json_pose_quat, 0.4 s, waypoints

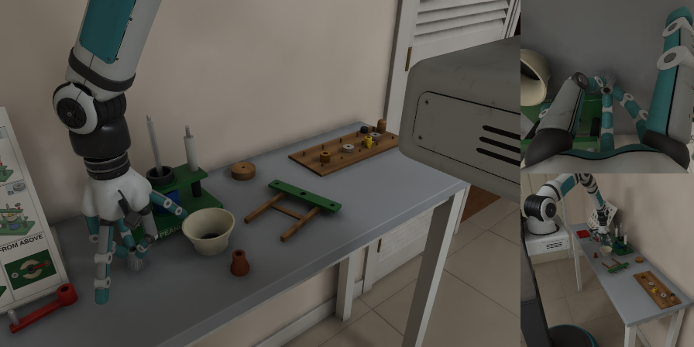R 510 393 888, 0 0 -100, 82 57 0, 15, tips 0 -15 146, 104 -33 137, 9 12 146, -9 13 147, -104 -34 137. Base. Camera -6 458 1288, 74 -46 -49, -55 -83 -4
{"arm": {"position": [0.510, 0.393, 0.888], "rotation": [0.000, -0.464, -0.886, 0.001], "gripper": 0.015, "thumb": [0.000, -0.015, 0.146], "index": [0.104, -0.033, 0.137], "middle": [0.009, 0.012, 0.146], "ring": [-0.009, 0.013, 0.147], "little": [-0.104, -0.034, 0.137]}, "base": [0.000, 0.000, 0.000]}

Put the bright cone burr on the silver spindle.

{"arm": {"position": [0.510, 0.393, 0.895], "rotation": [0.001, -0.465, -0.885, 0.002], "gripper": 0.000, "thumb": [0.000, -0.006, 0.141], "index": [0.094, -0.030, 0.143], "middle": [0.004, 0.005, 0.142], "ring": [-0.005, 0.006, 0.143], "little": [-0.096, -0.031, 0.142]}}
